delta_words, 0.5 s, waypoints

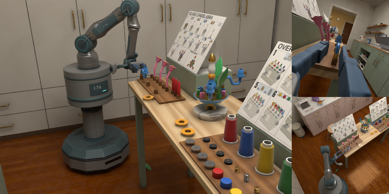R -68 496 1797, 28 -14 -95, -96 -1 -28, 30. Base. Camera 1330, -2 36 93, 100 5 0

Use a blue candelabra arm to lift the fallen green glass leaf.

R right 11 down 2 near 52 tipnear 3 ccw 1 close 6 B500500500
